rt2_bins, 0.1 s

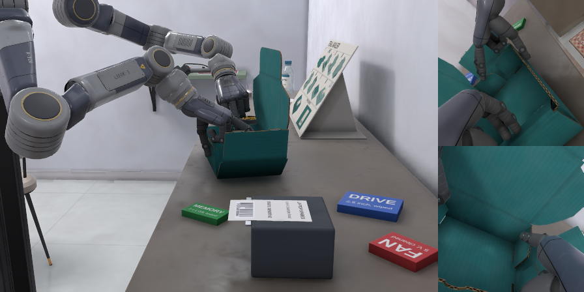R 502 -92 55, 10 10 -99, 100 0 10, 96, tips 23 20 127, 24 133 108, 3 144 111, -10 40 66, -22 39 60. L 521 84 64, 19 -5 -98, -21 97 -9, 22, tips 15 -28 124, 24 -65 125, 6 -66 124, -10 -41 60, -21 -40 54. Base. Camera 591 -1119 342, -8 96 -26, 100 8 -1

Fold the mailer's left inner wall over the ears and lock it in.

0 128 128 128 128 128 128 20 128 128 128 128 128 128 128 128 128 128 128 128 128 128 128 128 128 128 128 128 128 193 129 129 128 128 128 128 128 128 128 128 128 129 128 129 129 128 128 128
